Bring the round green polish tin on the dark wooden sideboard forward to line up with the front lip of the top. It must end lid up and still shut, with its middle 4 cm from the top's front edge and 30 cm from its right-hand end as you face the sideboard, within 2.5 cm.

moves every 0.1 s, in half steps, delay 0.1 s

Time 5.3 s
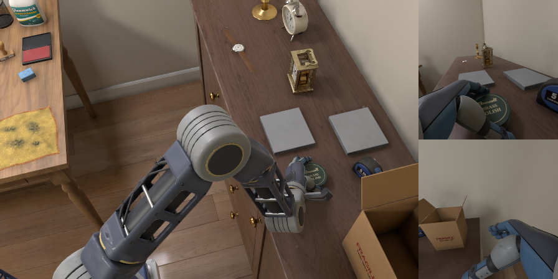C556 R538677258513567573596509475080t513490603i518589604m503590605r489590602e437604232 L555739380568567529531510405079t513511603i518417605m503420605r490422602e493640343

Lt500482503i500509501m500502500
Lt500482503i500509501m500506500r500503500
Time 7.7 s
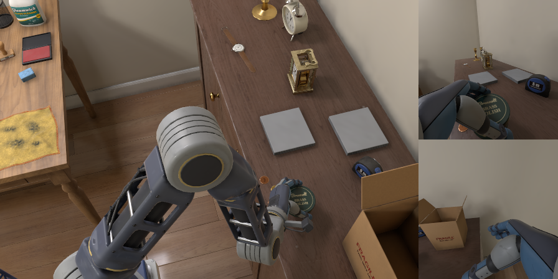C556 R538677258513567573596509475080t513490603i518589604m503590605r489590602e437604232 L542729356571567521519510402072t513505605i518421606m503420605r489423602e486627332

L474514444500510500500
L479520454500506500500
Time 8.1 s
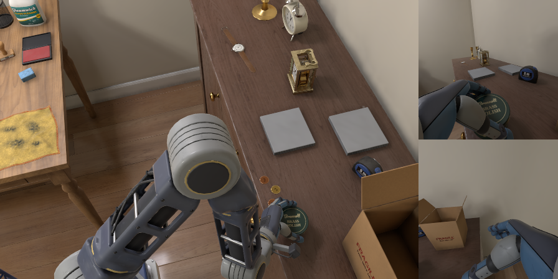C556 R538677258513567573596509475080t513490603i518589604m503590605r489590602e437604232 L538733344572567517513511401072t512505605i518421606m503420605r489423602e490629330

L494526487
L496522495t500487502m501505500r501505501
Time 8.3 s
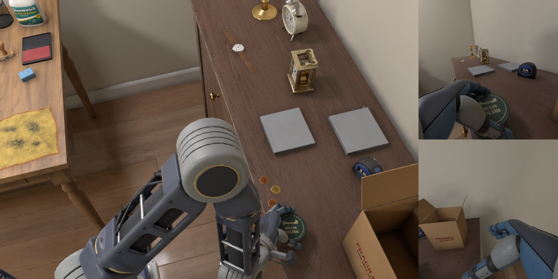C556 R538677258513567573596509475080t513490603i518589604m503590605r489590602e437604232 L537736342572567516512511401072t512505605i518421606m503420605r489423602e493632330

L497516498
hold
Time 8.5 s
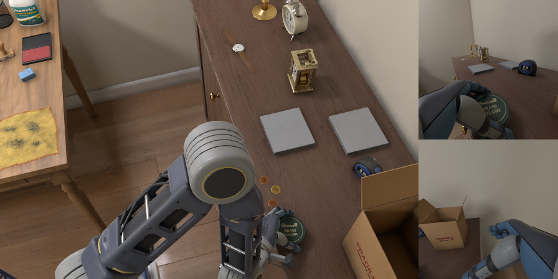C556 R538677258513567573596509475080t513490603i518589604m503590605r489590602e437604232 L536738342572567516512511401072t513505605i518421606m503420605r489423602e495634331

Lr500503500
hold
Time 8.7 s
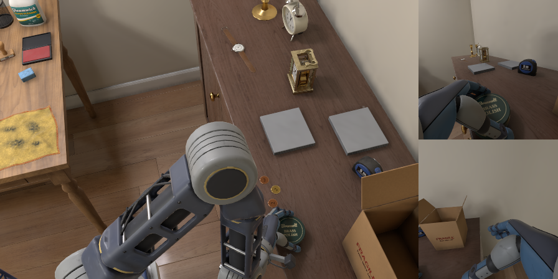C556 R538677258513567573596509475080t513490603i518589604m503590605r489590602e437604232 L536739342572567516512511401072t514505605i518421606m503420605r490423603e496635331

hold
Lt499494501i499504500m501503500r500502500
Lt500501500i500501500m500501500r501500500
Lt500502500i500498500m500498500r500498500
Lt500503499i500498501m500496500r500496500
Lt499502499i500494500m500490500r500490500
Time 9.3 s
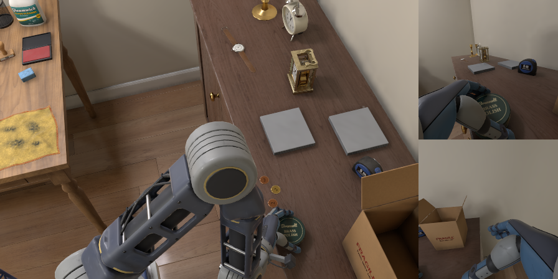C556 R538677258513567573596509475080t513490603i518589604m503590605r489590602e437604232 L536739342572567516512510401076t514508604i518420605m503419605r490422602e496635331

Lt499502499i500492498m500490499
Li500494498m500494499r500493500
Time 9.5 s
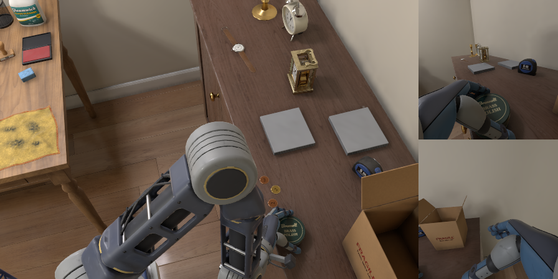C556 R538677258513567573596509475080t513490603i518589604m503590605r489590602e437604232 L536739342572567516512511401080t514509604i518417606m503415606r490418603e496635331

Lt499501500m500499500r500496500
hold
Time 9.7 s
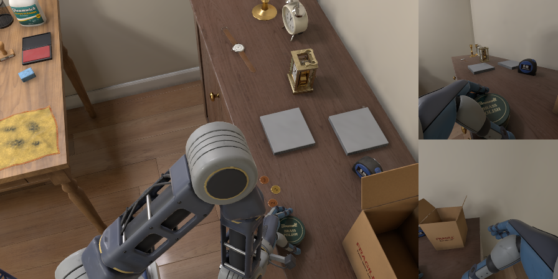C556 R538677258513567573596509475080t513490603i518589604m503590605r489590602e437604232 L536739342572567516512511401080t513510603i518414605m503409605r490413603e496635331

hold
hold
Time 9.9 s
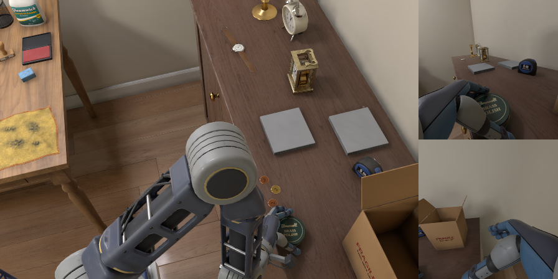C556 R538677258513567573596509475080t513490603i518589604m503590605r489590602e437604232 L536739342572567516512511401080t513511603i518414605m503410605r490410603e496635331

hold
L498492499
L498480499
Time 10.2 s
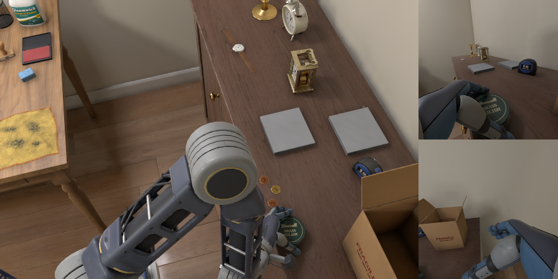C556 R538677258513567573596509475080t513490603i518589604m503590605r489590602e437604232 L536739342572567516512511401080t513511603i518414605m503410605r490410603e496635331

L498466499t500499500
L500452500
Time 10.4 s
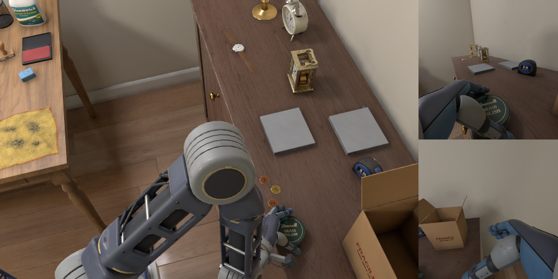C556 R538677258513567573596509475080t513490603i518589604m503590605r489590602e437604232 L536737342572567516512511401080t513511603i518414605m503410605r490410603e495634330

L500438500
L498426499
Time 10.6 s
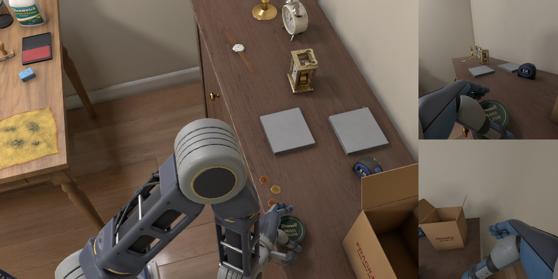C556 R538677258513567573596509475080t513490603i518589604m503590605r489590602e437604232 L537732342572567516512511401080t513510603i518414605m503410605r490410603e491629328

L497422501
L497422501
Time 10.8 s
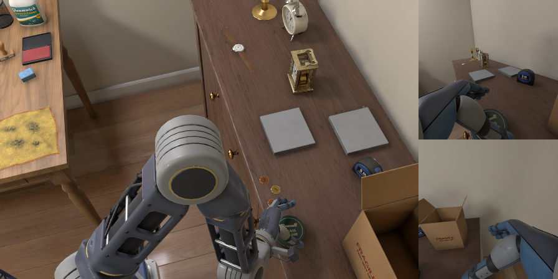C556 R538677258513567573596509475080t513490603i518589604m503590605r489590602e437604232 L537725342572567516512511401080t513510603i518414605m503410605r490410603e484622325

L498430499
L498446499
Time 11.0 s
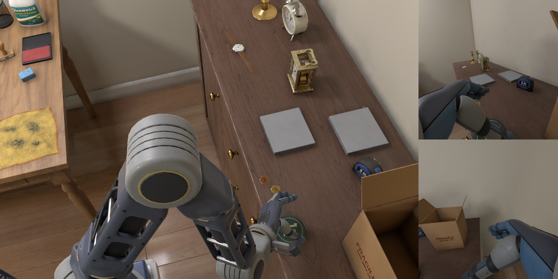C556 R538677258513567573596509475080t513490603i518589604m503590605r489590602e437604232 L536716342572567516512511401080t513510603i518414605m503410605r490410603e475615321

L498468499
L498486499
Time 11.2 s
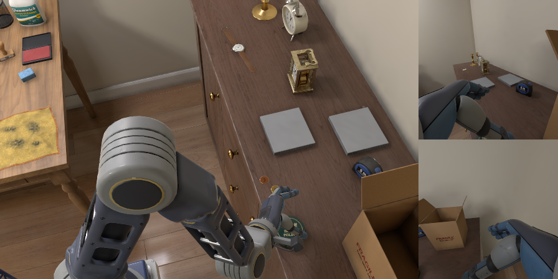C556 R538677258513567573596509475080t513490603i518589604m503590605r489590602e437604232 L537710342572567516512511401080t513510603i518414605m503410605r490410603e469612317

hold
hold
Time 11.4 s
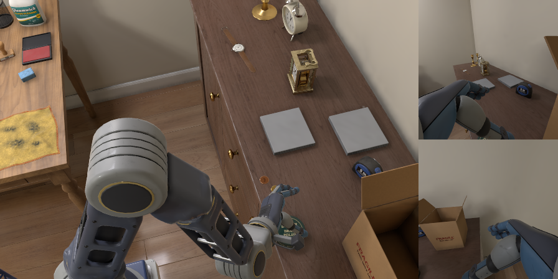C556 R538677258513567573596509475080t513490603i518589604m503590605r489590602e437604232 L537709342572567516512511401080t513510603i518414605m503410605r490410603e467611316

L497498501
hold
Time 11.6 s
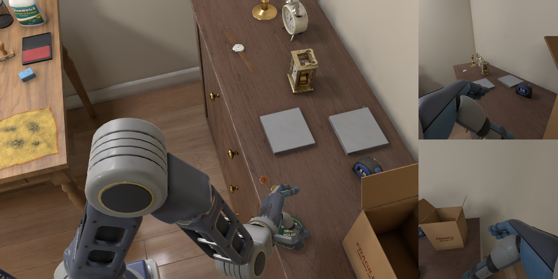C556 R538677258513567573596509475080t513490603i518589604m503590605r489590602e437604232 L537709342572567516512511401080t513510603i518414605m503410605r490410603e467611316

hold
hold
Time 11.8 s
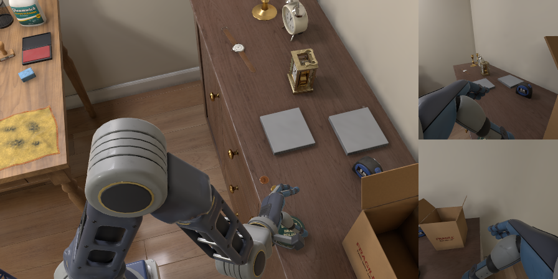C556 R538677258513567573596509475080t513490603i518589604m503590605r489590602e437604232 L537709342572567516512511401080t513510603i518414605m503410605r490410603e467611316

hold
hold
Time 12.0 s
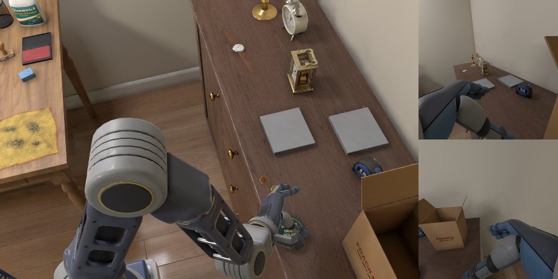C556 R538677258513567573596509475080t513490603i518589604m503590605r489590602e437604232 L537709342572567516512511401080t513510603i518414605m503410605r490410603e467611316

hold
hold
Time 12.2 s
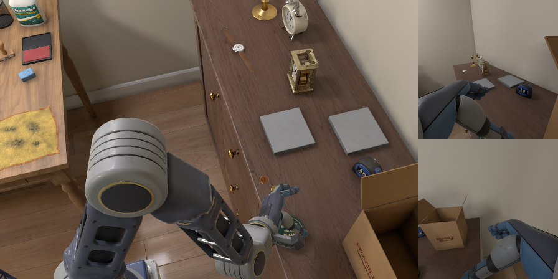C556 R538677258513567573596509475080t513490603i518589604m503590605r489590602e437604232 L537709342572567516512511401080t513510603i518414605m503410605r490410603e467611316

done
